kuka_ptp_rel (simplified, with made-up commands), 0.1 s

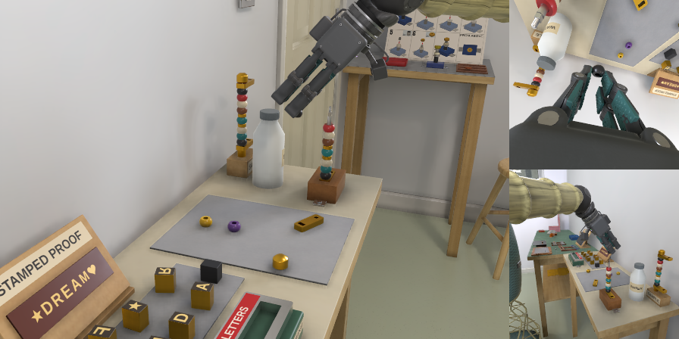R joints 139 69 63 130 -93 -65 54, 652 -266 195, 62 18 -77, -18 98 9, 20. Torso joints 460. Camera 327 518 399, 41 -83 -36, -89 -45 2

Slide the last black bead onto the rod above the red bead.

PTP_REL {A1 1.39, A2 2.89, A3 -0.04, A4 0.34, A5 0.99, A6 -1.45, A7 -2.05}
GRIP(11.7)
